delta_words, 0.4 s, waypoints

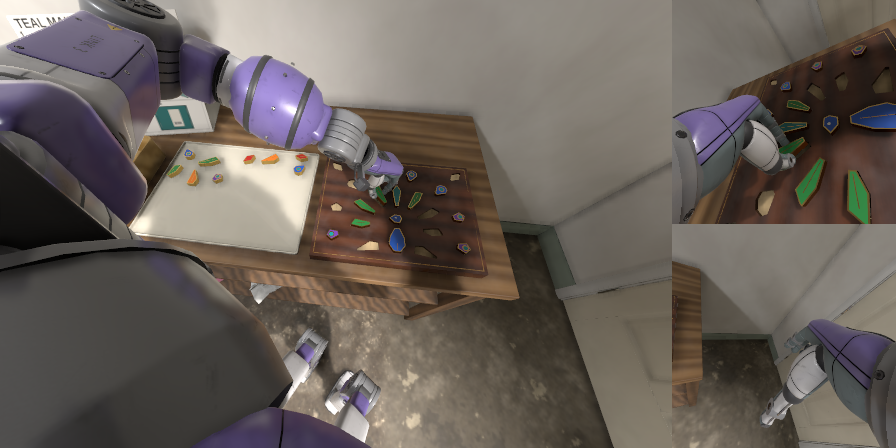R 478 176 -31, 0 100 0, 73 -1 68, 96, tips 15 -12 123, 21 106 124, 4 106 125, -13 107 122. L 113 463 340, 0 100 0, -92 0 -39, 6, tips 15 -31 124, 16 -59 125, 7 -45 63, -11 -43 56. Base. Head 37 62. Camera 517, 0 88 47, 100 0 0

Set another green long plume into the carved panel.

R right 0 ccw 1 L down 6 near 1 tipaway 0 close 6t502483495i503517493m500500500r500500500 B500500500 E499500
